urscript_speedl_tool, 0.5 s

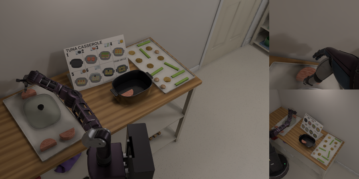R -611 1303 1160, -37 92 -11, -28 1 96, 66, tips 12 0 105, 20 78 106, 6 79 105, -8 33 56, -18 33 50. Base. Camera 1398, 5 74 67, 100 -6 0

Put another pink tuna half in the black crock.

speedl(in_tool([-0.003, 0.006, 0.013, -0.02, 0.03, 0.06]), a=5)
rq_move(48)
set_thumb([0.000, 0.000, 0.000])
set_index([0.000, 0.000, 0.000])
set_middle([0.000, 0.000, 0.000])
set_ring([0.000, 0.000, 0.000])
set_little([0.000, 0.000, 0.000])
set_base([0.000, 0.000, 0.000])
